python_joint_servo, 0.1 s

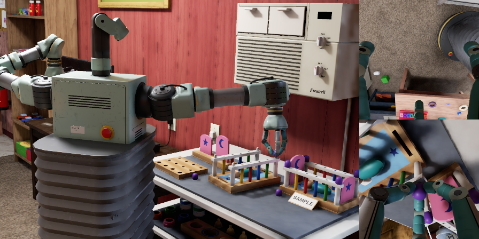R joints 114 74 -123 84 -123 111 -102, 398 -580 141, -17 -10 -98, -27 -95 15, 16, tips 0 -15 146, 14 8 146, -14 8 146. L joints 98 71 -71 117 -133 147 -99, 369 373 288, 0 0 -100, 0 -100 0, 142, tips 0 82 147, 71 -41 147, -71 -41 147. Torso joints 312. Base. Camera -1393 -652 669, 94 25 -23, 26 -97 2
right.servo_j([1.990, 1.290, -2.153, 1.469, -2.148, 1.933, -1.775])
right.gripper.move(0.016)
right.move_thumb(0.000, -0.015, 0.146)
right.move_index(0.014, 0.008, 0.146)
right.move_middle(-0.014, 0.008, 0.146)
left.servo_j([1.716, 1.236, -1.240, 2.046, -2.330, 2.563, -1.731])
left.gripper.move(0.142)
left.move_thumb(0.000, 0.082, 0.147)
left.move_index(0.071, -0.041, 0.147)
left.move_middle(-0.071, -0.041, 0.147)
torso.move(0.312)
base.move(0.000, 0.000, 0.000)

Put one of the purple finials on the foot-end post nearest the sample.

right.servo_j([1.956, 1.293, -2.149, 1.466, -2.134, 1.895, -1.757])
right.gripper.move(0.001)
right.move_thumb(0.000, 0.005, 0.135)
right.move_index(-0.011, -0.006, 0.129)
right.move_middle(0.011, -0.006, 0.129)
left.servo_j([1.718, 1.232, -1.240, 2.046, -2.331, 2.565, -1.729])
